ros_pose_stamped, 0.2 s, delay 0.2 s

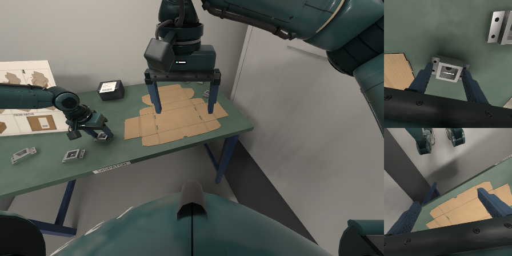R 352 18 266, 0 0 -100, 0 100 0, 110. L 476 388 27, 17 0 -98, 0 100 0, 58. Base. Head 0 46. Camera 110 0 445, 70 0 -72, 0 -100 0
right_pose: {position: {x: 0.3518, y: 0.0178, z: 0.2662}, orientation: {x: 0.000, y: -1.000, z: -0.001, w: 0.000}}
right_gripper: {position: 0.1100}
left_pose: {position: {x: 0.4758, y: 0.3881, z: 0.0269}, orientation: {x: 0.000, y: 0.996, z: 0.002, w: 0.088}}
left_gripper: {position: 0.0576}
base: {forward: 0.0000, left: 0.0000, turn_left: 0.000}
head: {pan: 0.001, tilt: 0.798}

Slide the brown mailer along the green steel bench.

right_pose: {position: {x: 0.3517, y: 0.0179, z: 0.2662}, orientation: {x: 0.000, y: -1.000, z: -0.001, w: 0.000}}
left_pose: {position: {x: 0.4760, y: 0.3887, z: 0.0259}, orientation: {x: 0.000, y: 0.996, z: 0.002, w: 0.089}}
left_gripper: {position: 0.0176}
